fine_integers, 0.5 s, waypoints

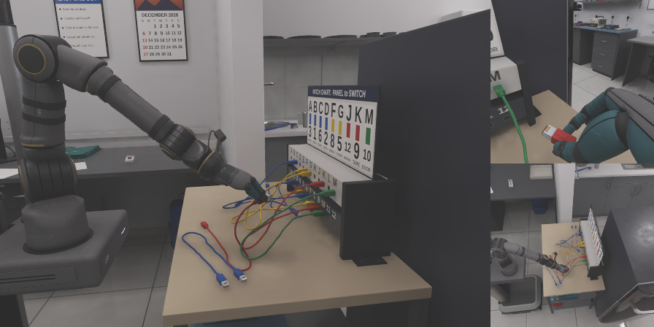R 538 -94 152, 60 32 -73, 48 -88 0, 4, tips 13 27 105, 13 50 105, 6 38 53. Base. Camera 433 -774 394, 10 97 -23, 99 -11 -3
53751,-9431,15211,-26809,-6838,-10634,431,1333,2715,10453,1329,5033,10461,572,3779,5345,0,0,0

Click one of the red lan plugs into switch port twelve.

53749,-9431,15212,-26811,-6842,-10633,0,1249,3405,10257,1345,4619,10355,571,3708,5422,2,1,0
